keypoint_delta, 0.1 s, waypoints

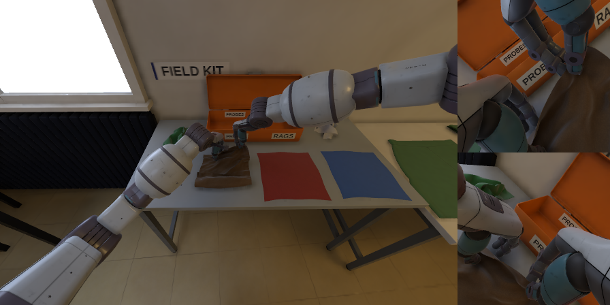R 58 534 584, 1 100 -7, -34 7 94, 0, tips 23 55 151, 30 71 154, 6 67 153. L -57 599 590, 1 100 7, -22 7 -97, 34, tips 21 -31 153, 30 -85 155, 6 -85 155. Base. Head 0 45. Camera 1448, 0 71 71, 100 0 0

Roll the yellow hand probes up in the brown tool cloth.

R500500498498501503499501503t501520490i499483493m500495497 L499504507501499506500499496t500498500i500502500m500502499 B500500500 E501497
